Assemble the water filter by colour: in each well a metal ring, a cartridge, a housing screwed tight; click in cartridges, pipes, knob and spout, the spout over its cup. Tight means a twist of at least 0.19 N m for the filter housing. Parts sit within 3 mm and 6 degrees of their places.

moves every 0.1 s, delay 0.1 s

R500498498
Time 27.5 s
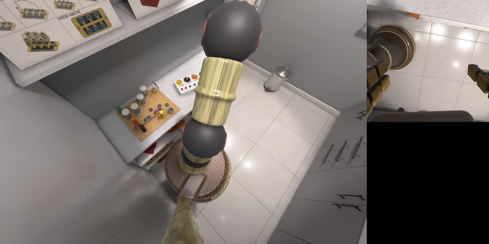C563 R544676398500600500555500583132e524538321

B500497499
B500490495
B501481491
B502471486
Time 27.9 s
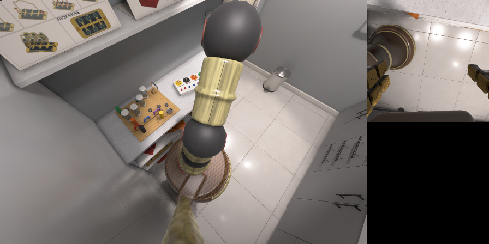C563 R544675398500600500555499583132e525538322

B502462482
B501454478
B501449476
R502499499 B502445474
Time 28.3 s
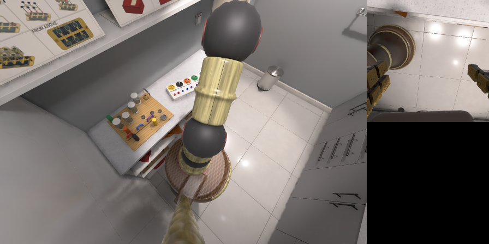C563 R544676398500600500555500583132e523538320

B502444474
B502444474
B501446475
B501451477
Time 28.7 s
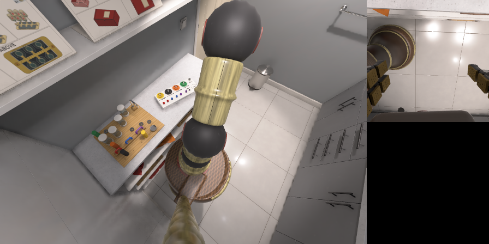C563 R544676398500600500555500583132e523538318

B501457480
B501465483
B501473487
B501483492
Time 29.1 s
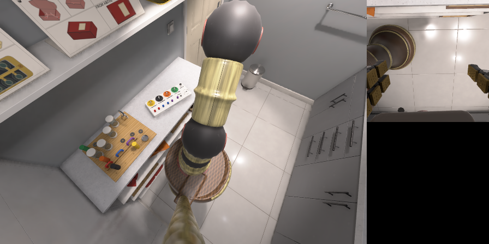C563 R543676397500600500555500583132e522538318

hold
hold
hold
hold
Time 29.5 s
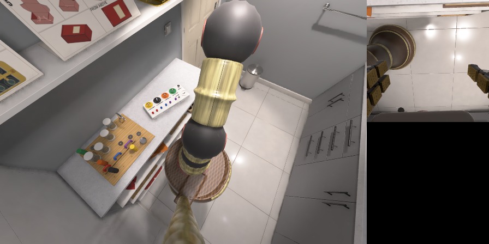C563 R543676397500600500555500583132e524538320

hold
hold
hold
hold
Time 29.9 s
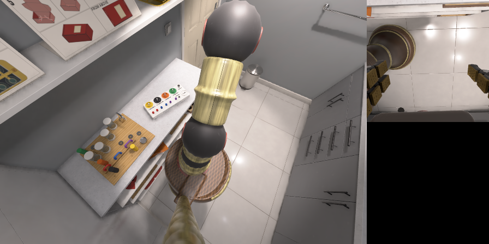C563 R544676398500600500555500583132e524538321

hold
R500498498
hold
hold
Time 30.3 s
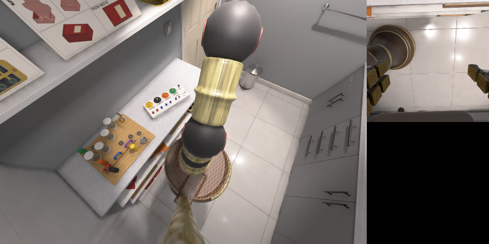C563 R544676398500600500555500583132e524538321

hold
R500498498e499504498
Re499506496
Re499508495
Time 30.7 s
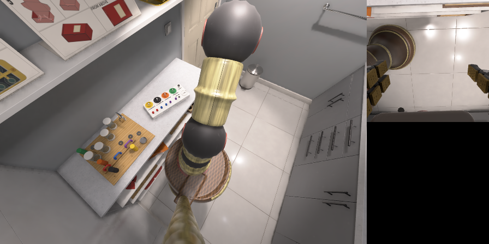C563 R544675398500600500555500583132e524537321

R501497499e499508495
Re498510494
Re498512492
Re498513491
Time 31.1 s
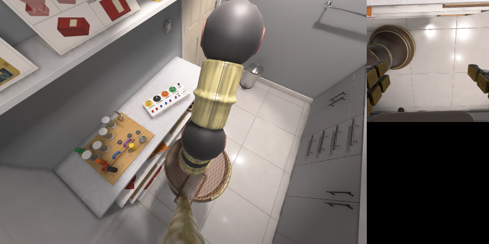C563 R544670398500600500555500583132e523536318

Re498514492
R500497499e498513492
Re498513493
Re498513494
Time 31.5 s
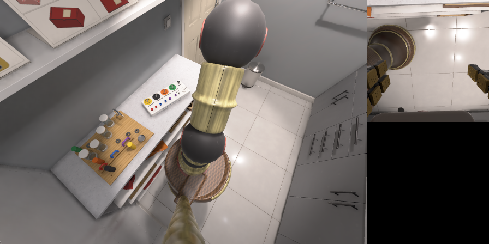C563 R544662398500600500555500583132e522534314

Re498513494
Re498513494
Re498513494
Re498513494
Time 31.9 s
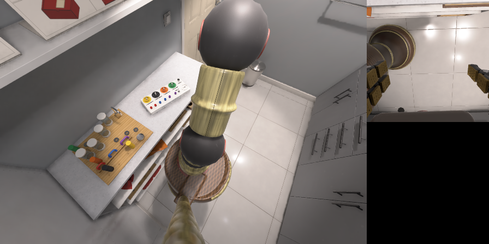C563 R544656398500600500555500583132e522533311

Re498513495
Re498513495
Re498513496
Re498512496
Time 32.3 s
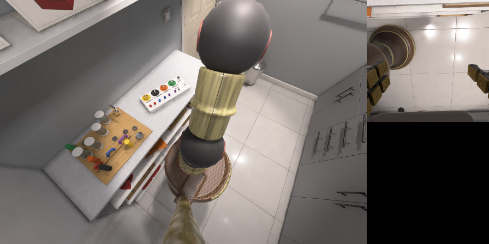C563 R544649398500600500555500583132e521532308

Re499511496
Re499511496
Re499511497
Re499511497
